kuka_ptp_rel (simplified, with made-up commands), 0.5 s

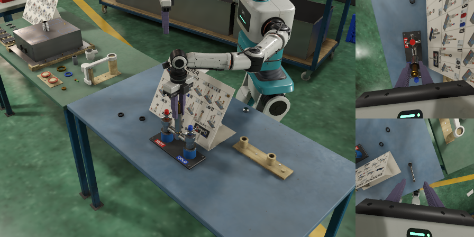R joints 111 5 -87 53 -76 106 -130, 538 -41 344, 0 0 -100, 0 -100 0, 62. L joints 96 53 -89 55 -91 96 128, 550 491 196, 0 0 -100, -80 -60 -1, 29. Torso joints 377. Base. Camera 739 1784 1168, -11 -79 -61, -99 14 0

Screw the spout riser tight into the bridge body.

L: PTP_REL {A1 -0.61, A2 -0.04, A3 1.09, A4 -0.28, A5 -0.56, A6 0.37, A7 -64.34}
L: GRIP(18.0)
